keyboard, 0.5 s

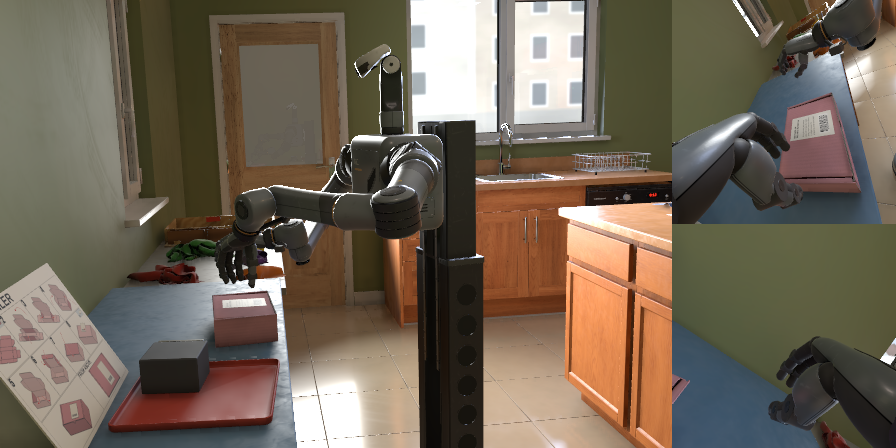R -342 409 1876, -65 76 5, -76 -65 4, 30, tips 17 23 124, 26 70 125, 6 70 124, -15 70 121. L -239 381 1549, 3 100 5, 63 2 -78, 49, tips 17 -14 124, 26 -79 125, 6 -79 124, -15 -79 121. Base. Camera 1351, -1 16 99, 100 4 0

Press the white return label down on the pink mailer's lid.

L> d19 r20 s102 q14 j2
